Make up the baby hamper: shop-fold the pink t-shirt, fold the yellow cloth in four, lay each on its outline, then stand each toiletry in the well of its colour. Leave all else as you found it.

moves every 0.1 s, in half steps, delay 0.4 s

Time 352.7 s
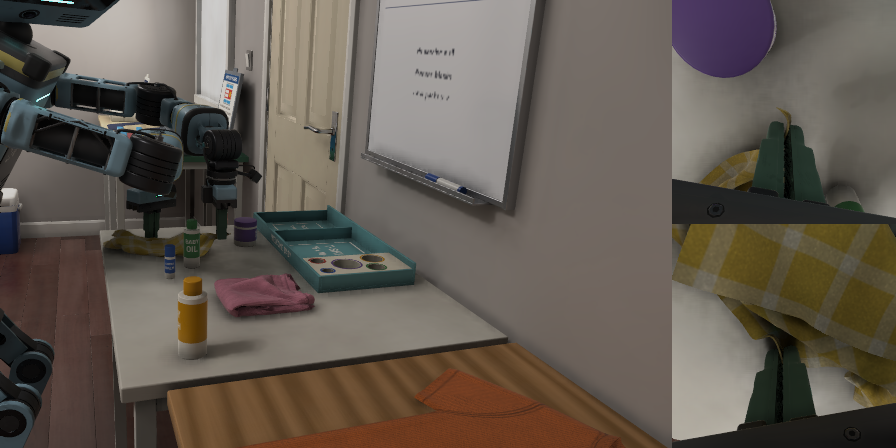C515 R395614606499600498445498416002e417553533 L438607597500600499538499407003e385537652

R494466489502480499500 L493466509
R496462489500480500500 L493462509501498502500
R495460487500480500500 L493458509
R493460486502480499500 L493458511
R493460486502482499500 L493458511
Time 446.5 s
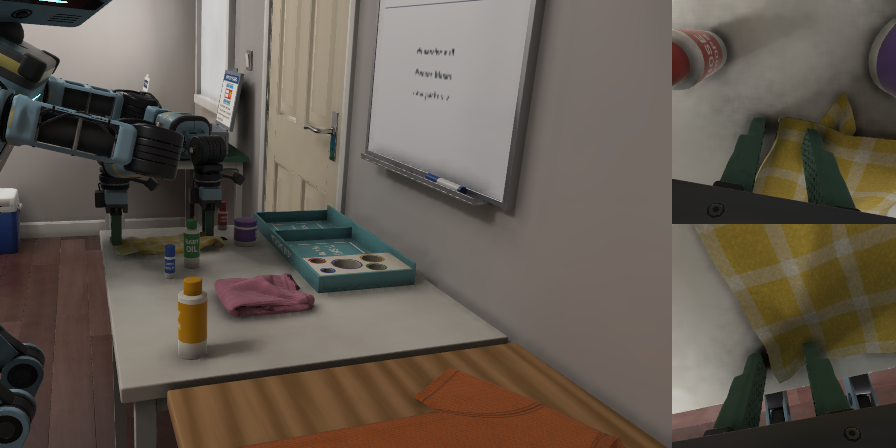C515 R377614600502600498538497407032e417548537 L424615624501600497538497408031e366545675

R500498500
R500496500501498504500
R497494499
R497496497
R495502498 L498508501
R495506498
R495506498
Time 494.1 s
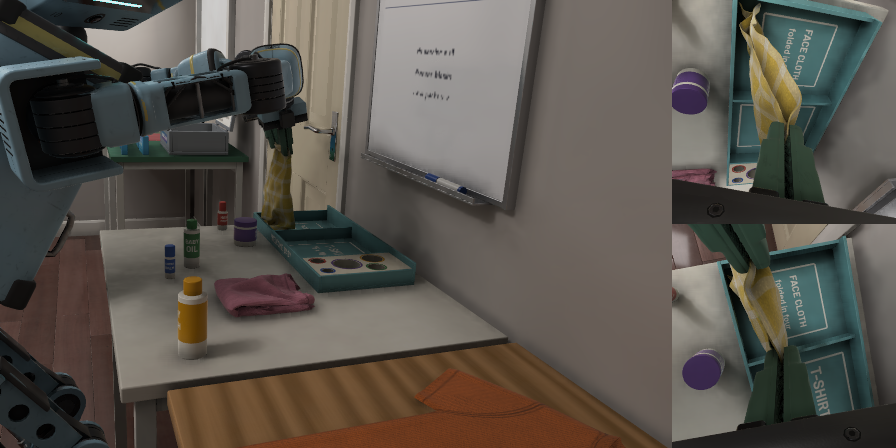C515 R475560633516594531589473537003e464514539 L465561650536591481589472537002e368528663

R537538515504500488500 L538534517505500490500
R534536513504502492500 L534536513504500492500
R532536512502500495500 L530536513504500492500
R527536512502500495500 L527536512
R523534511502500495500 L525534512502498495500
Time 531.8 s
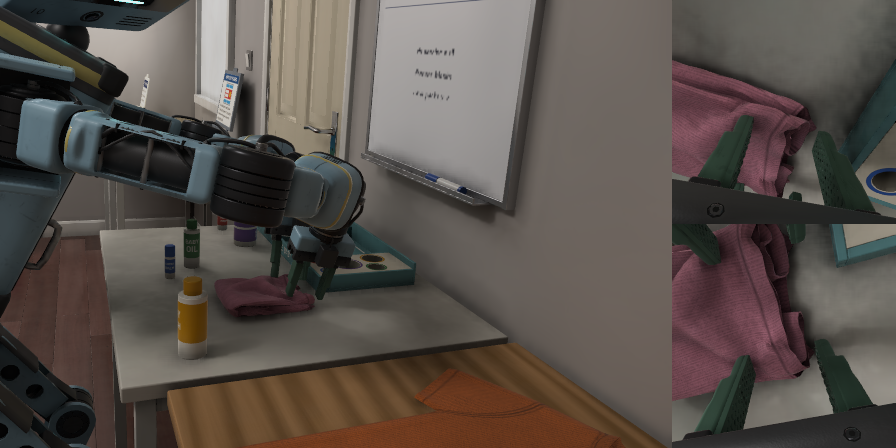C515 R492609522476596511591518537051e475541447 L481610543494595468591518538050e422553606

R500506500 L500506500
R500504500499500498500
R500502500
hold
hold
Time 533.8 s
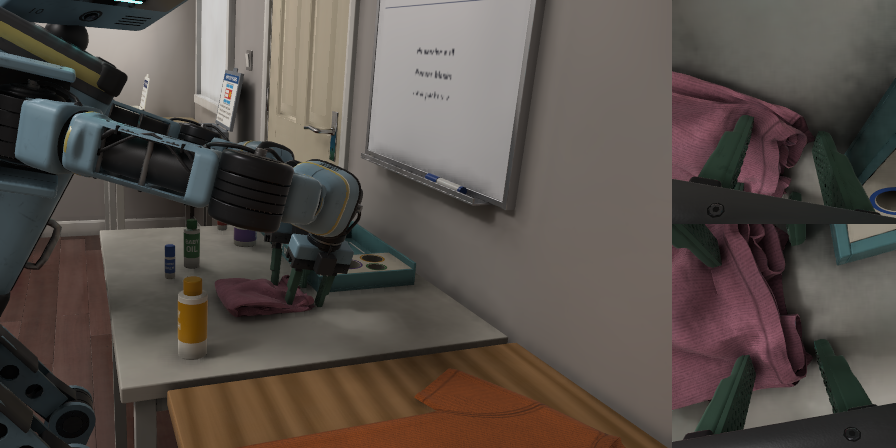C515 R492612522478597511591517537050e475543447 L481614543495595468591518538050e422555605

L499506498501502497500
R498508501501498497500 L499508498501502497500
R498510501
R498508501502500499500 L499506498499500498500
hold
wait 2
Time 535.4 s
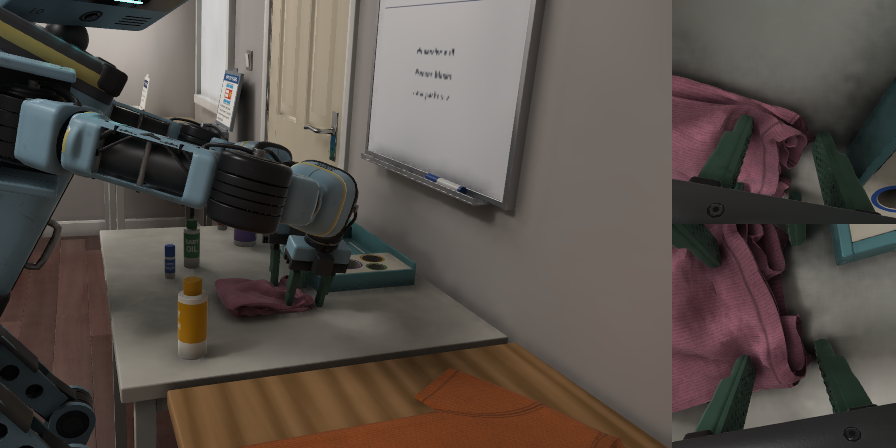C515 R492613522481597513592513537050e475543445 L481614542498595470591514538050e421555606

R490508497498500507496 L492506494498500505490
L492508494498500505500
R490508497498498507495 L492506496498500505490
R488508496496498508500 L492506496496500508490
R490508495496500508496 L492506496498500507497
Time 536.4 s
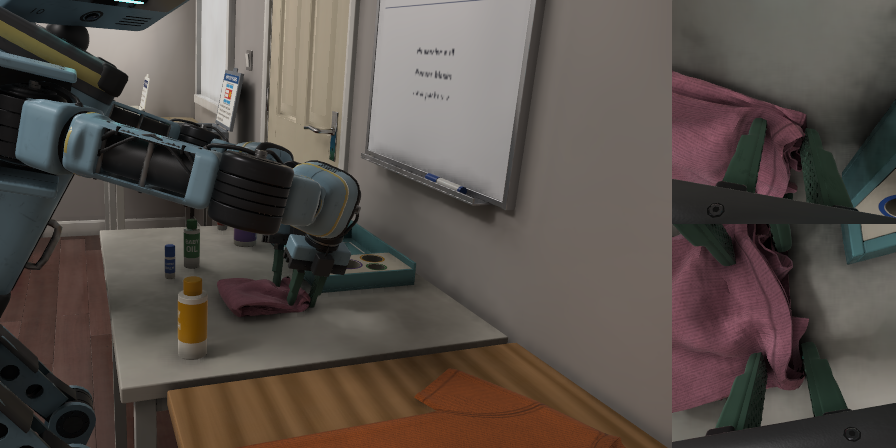C515 R490613522476596510591519537030e475543447 L480614542493594467590519538029e421556605

R492508496498500501495 L495506498500500500496
R492508496 L495506498
R494508496500500500491 L495508498500500500491
R492510496500500500491 L493508498501500502491
R494510496500500500495 L494508500501500502495
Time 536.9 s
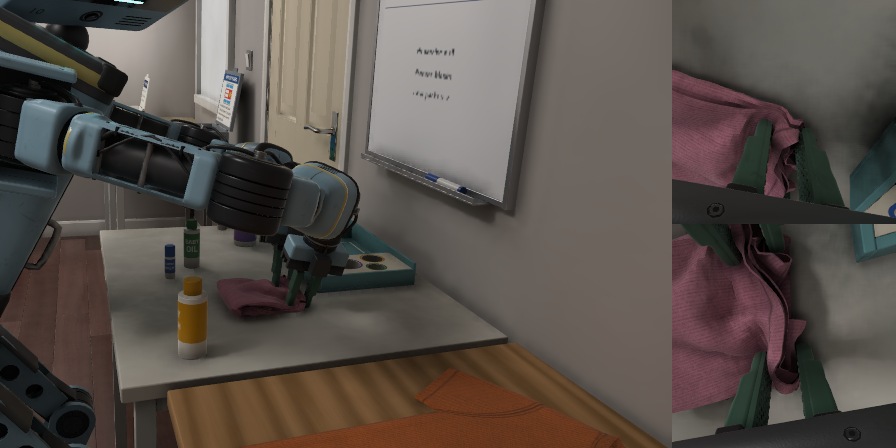C515 R489613521474596510591520537022e475543446 L479614541492594467590521537021e421556606

R496510495499500503495 L496508499501500502495
R497510497
L498508501
L498508501502500499500
hold
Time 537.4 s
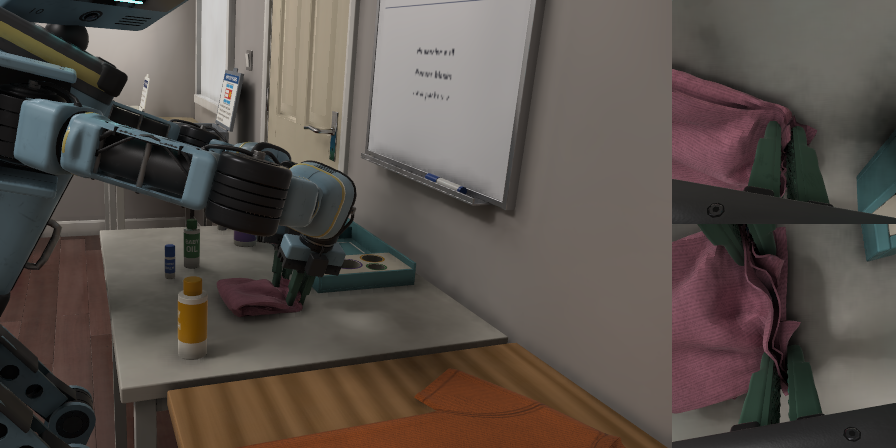C515 R487613521475596510591520537008e474543445 L477614540492594467590521537007e421556606

hold
hold
R499506496499500498500 L498506501
R499502496 L498502501
R497498497499500498500 L498496501502500499500
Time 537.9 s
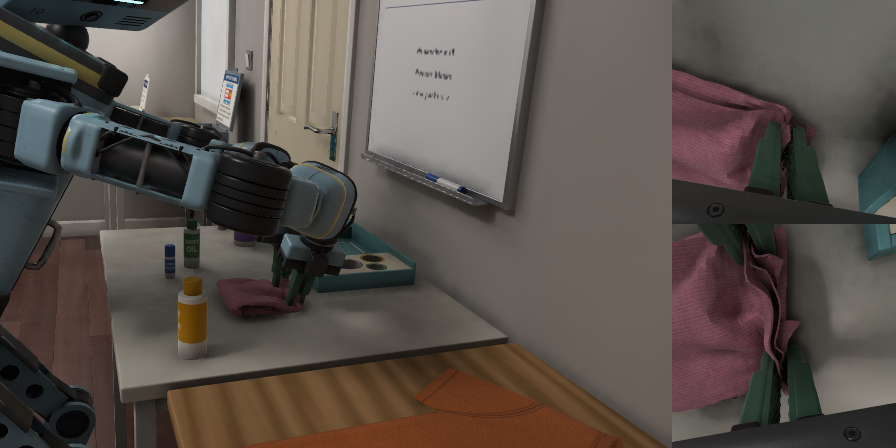C515 R487613521474596510590521537008e474543445 L477614540492594467591520537007e421556607

R495492498499500498500 L496490499
R495486498501500496500 L496484499501500497500
R497482497 L496480499
R497480497 L497478499501500497500
R495480498499498498500 L495480498
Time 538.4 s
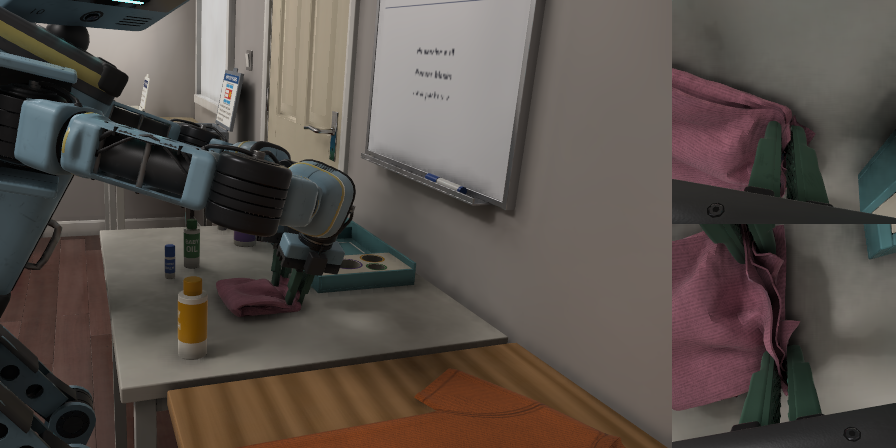C515 R487612521475596510591520537008e474543444 L477613540493594467591520537006e421556607

R493478498501498496500 L493478498501500497500
R493476498502500495500 L493476498502500495500
R490474497502500495500 L490474497502500495500
R489470493502500495500 L487472494503500497500
R487470494502500495500 L487470494502500495500
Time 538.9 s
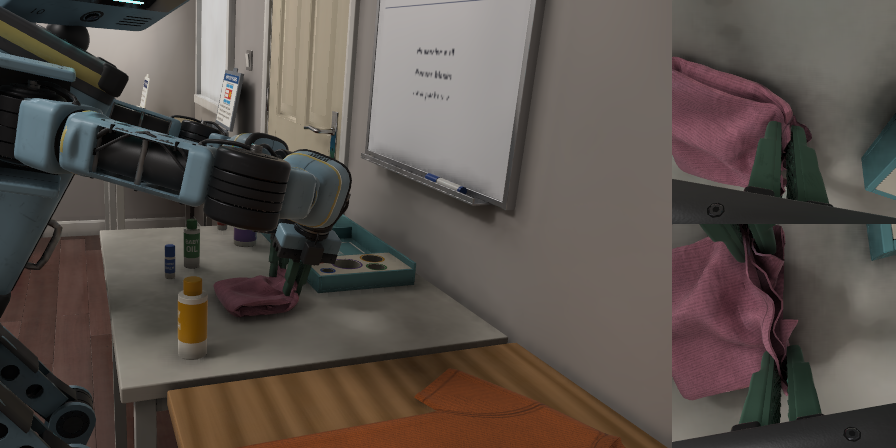C515 R486607520478597510591517538008e474541442 L475608540495595468591518537006e421554609

R487472494502500495500e496478482 L487470494
R487474494 L488474496501500496500
R488476496501500496500 L488478496502500495500
R490484497502500495500 L490484495502500495500
R497488497502500495500 L495488498502500495500
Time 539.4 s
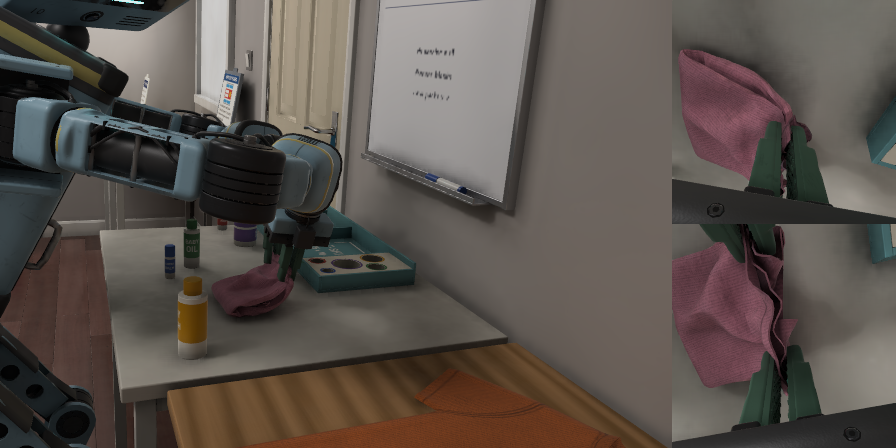C515 R483599519483598513592511538008e473538438 L473600539499596470592512538006e421550612

hold
hold
hold
hold
hold
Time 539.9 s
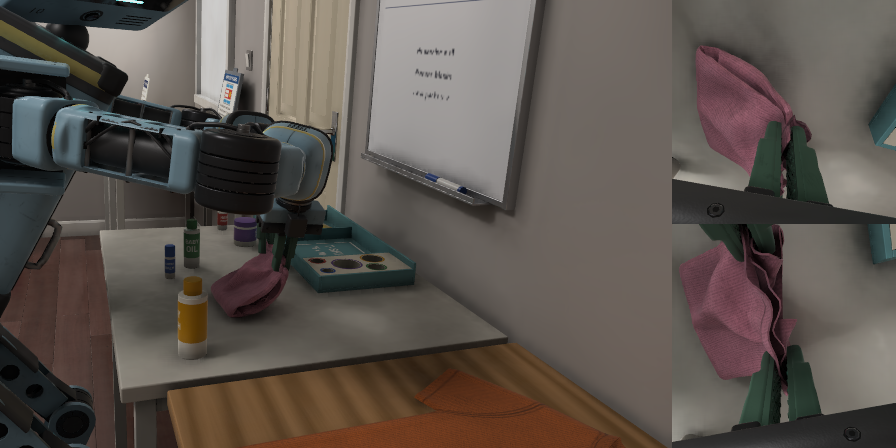C515 R481594518487598514592507538007e472534435 L470595538504596472592507538006e421547614

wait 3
R498492501503500497500 L497492499501498497500
R496484501504500494500 L496484499502498495500
R496470499504500492500 L496472499504500492500
R493462498502500493500 L493464498504500492500
R493456498502500493500 L490456497502500493500
R491452499502498495500 L490454497502500493500
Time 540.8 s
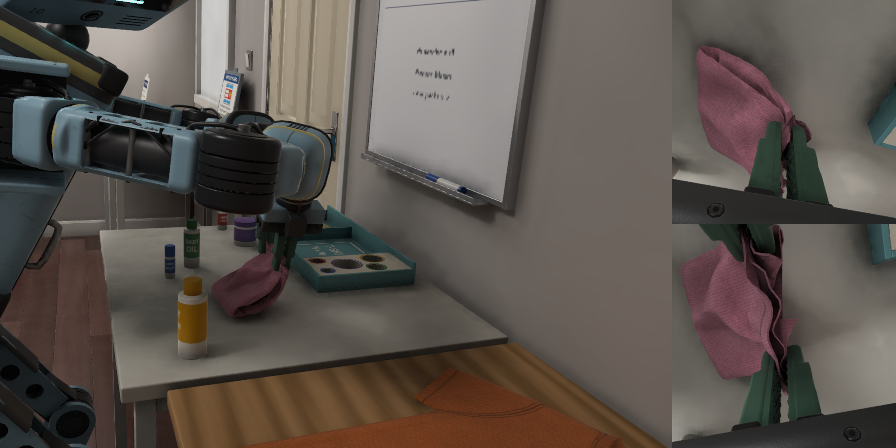C515 R480594518487598515592506538007e472534434 L470595538504596472592507538006e421547614

R494454500502498495500 L493454498502500495500
R497458503504500494500 L496458501504500494500
R500464506504500494500 L499464504504500494500
R501466510502500495500 L503466509502500493500
R504466518501500496500e506478517 L506466517502500495500
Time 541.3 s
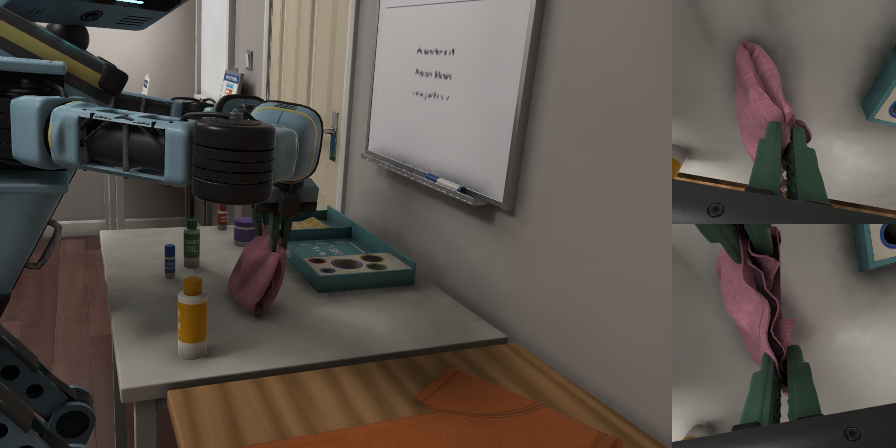C515 R479584518493598518592499538007e471530432 L468585537511596474592500538006e421542616

R508466523502500495500 L508466523502500495500
R510468524502500495500 L509468525502500495500
R510470524502500495500 L510470524502500495500
R510474524502500493500 L510472524502500495500
R510478522502500493500 L510478522502500495500
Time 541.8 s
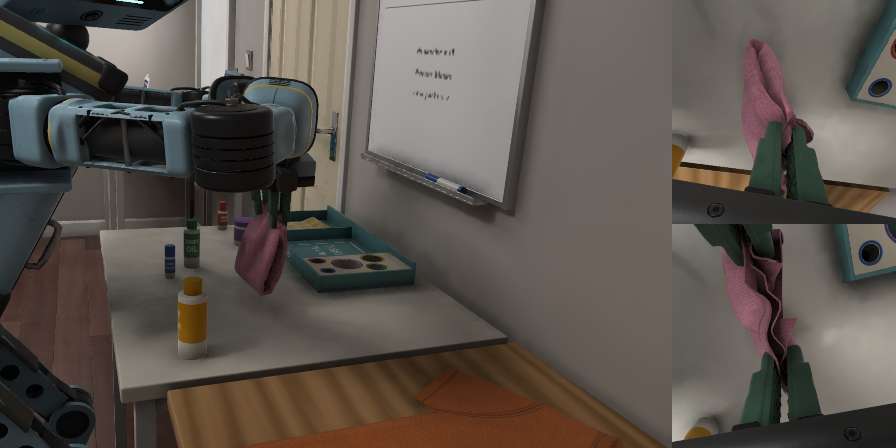C515 R479573520498598520592494538007e471525433 L469575539516596477592494538006e421535617

R508484518502500495500 L506484517502500495500
R506488513502500495500 L504488511502500495500
hold
L503498501499500498500
hold
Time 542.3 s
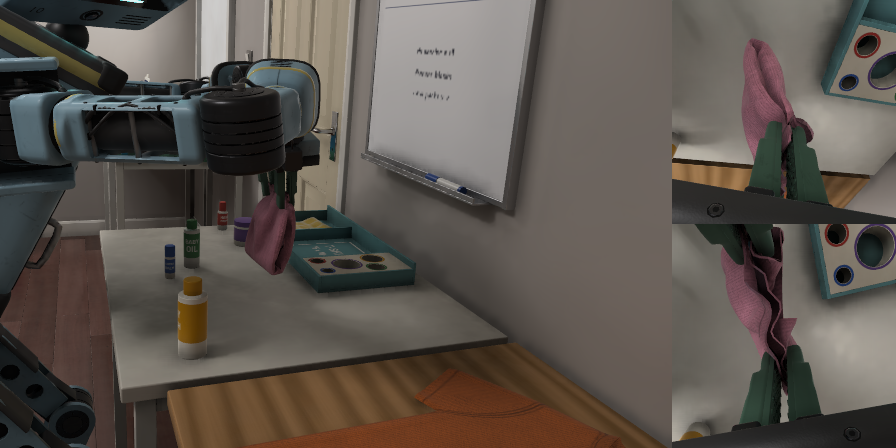C515 R481567526503598522592489538007e473522438 L471568545520596479592489538006e419531621

hold
hold
hold
hold
hold
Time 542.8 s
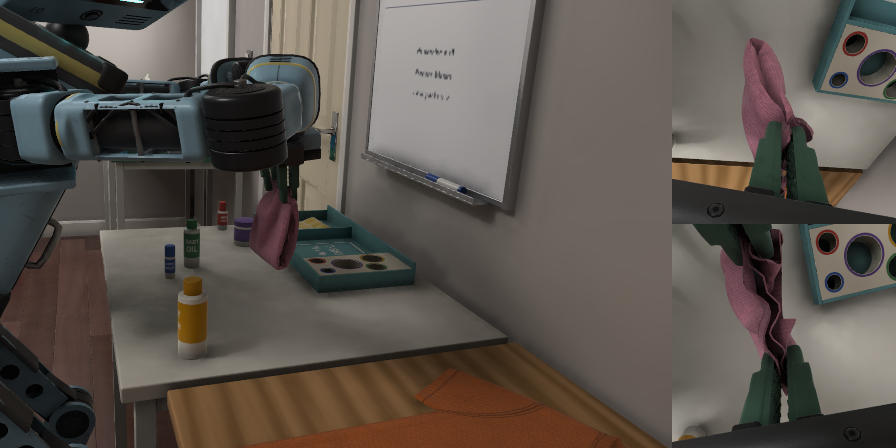C515 R482564528506597523591486538007e473521439 L472565547523595479591486538006e419530622

hold
hold
hold
hold
hold
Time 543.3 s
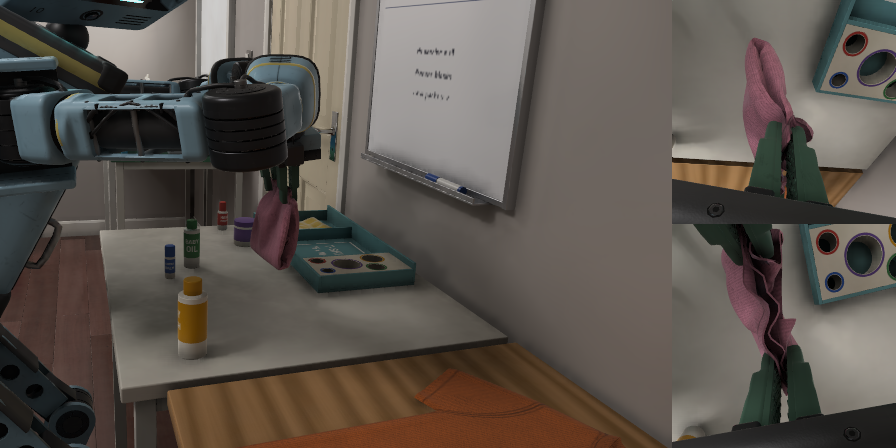C515 R482564528506597523591486538007e473521439 L472565547523595479591486538006e419530622

hold
hold
hold
hold
hold
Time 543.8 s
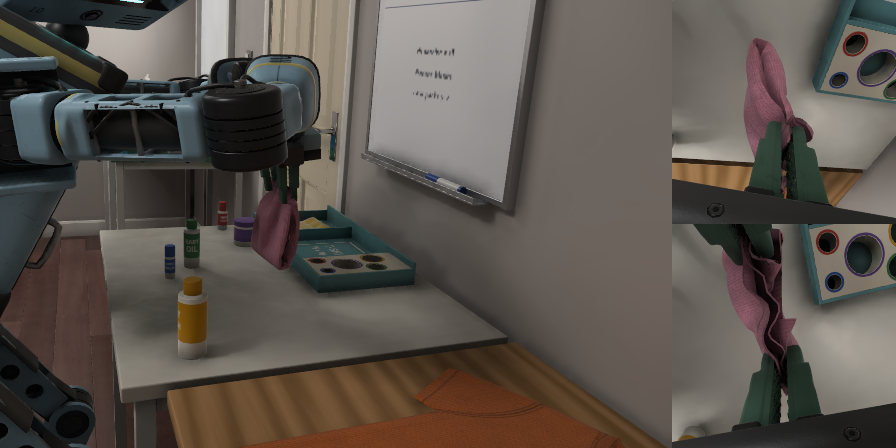C515 R482564528506597523591486538007e473521439 L472565547523595479591486538006e419530622

hold
hold
hold
hold
hold
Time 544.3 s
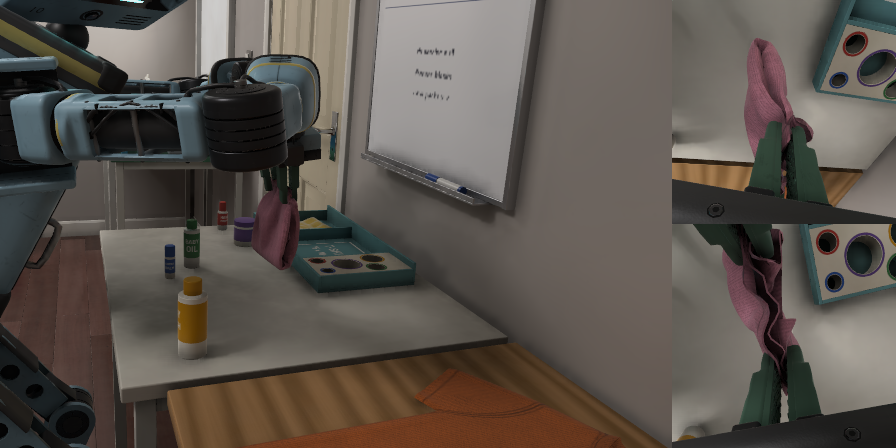C515 R482564528506597523591486538007e473521439 L472565547523595479591486538006e419530622

hold
hold
hold
hold
R501498508501500497500 L501500508501500497500
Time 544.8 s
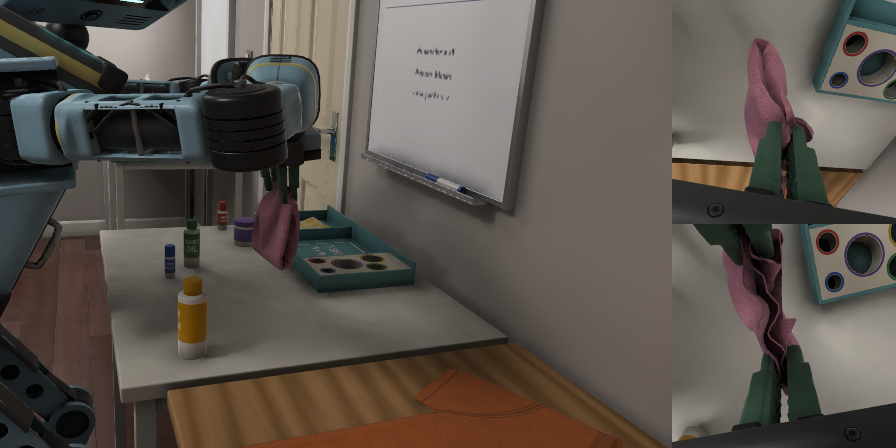C515 R482564528506597523591486538007e473521439 L472565547523595479591486538006e419530622

R501498516502500495500 L501500516502500495500
R504498530502500495500 L502498531502500495500
R504498543502500495500 L504496543502500495500
R506498555502500495500e511490549 L507496557502500495500
R507496563502500493500 L507496563502500493500
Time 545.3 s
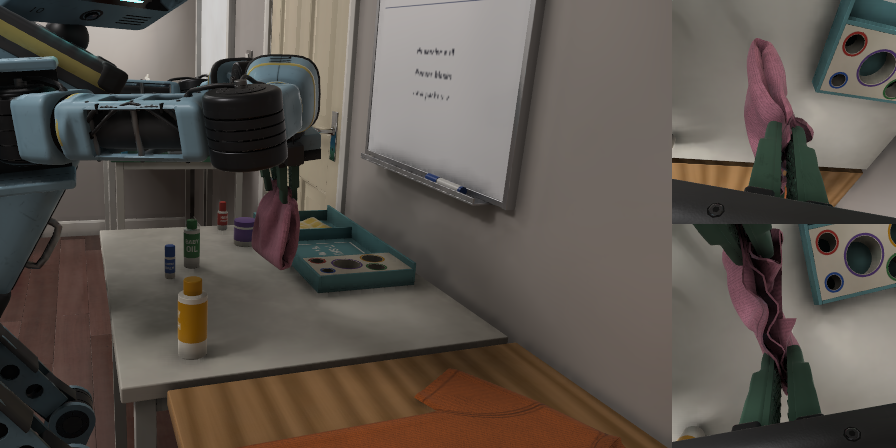C515 R482564528506597523591485538007e474521439 L472565547523595480591485538006e419530622

R510494571504500492500 L508496571502500493500
R509496575504500494500 L509496575504500494500
R512496576502500495500 L512496578504500494500
R514496578502500495500 L514494578502500495500
R516496575502500493500 L516496575502500495500
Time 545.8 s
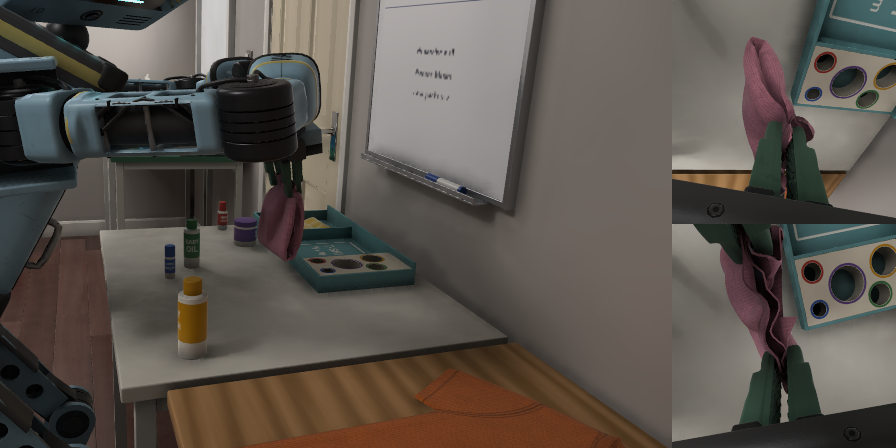C515 R484564540511596525590480538007e476519450 L474565560528594482590480538006e413530631

R516496571504500492500e495492565 L519496572502500495500
R520498563e493492553 L520498565504500494500
R523498555504500494500 L522498556504500492500
R526498550504502492500 L526498550504500492500
R529500547504500492500 L529500547504500492500
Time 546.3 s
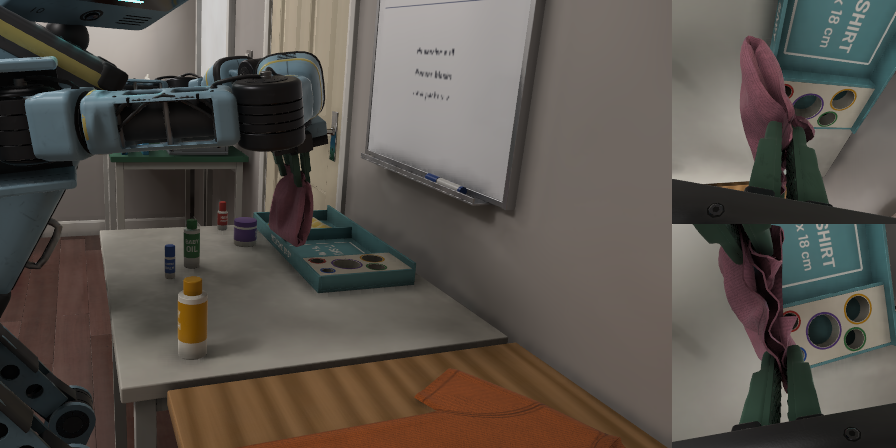C515 R487563561516595527589475537007e477519469 L477564580533593484589475537006e404531641

R534502548504500492500 L532502548504498492500
R538504548505500490500 L536502549503498490500
R538506548505500490500 L538504548503500490500
R540506548504500492500 L539506546503500490500
R541506545504500492500 L540506543504500492500
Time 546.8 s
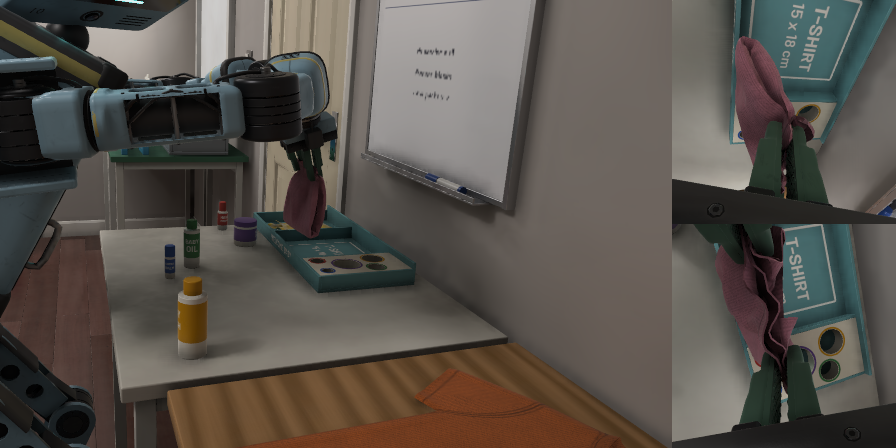C515 R493562575521593529588469536007e475518483 L483563594538592486588469536006e400531645

R540506541505500490500 L540506541504500492500
R538508536505500490500e484502539 L538506536504500492500
R536508532503500490500 L535506532503500490500
R532508525504500492500 L530506526505500490500
R526512519504502492500 L526512519504500492500
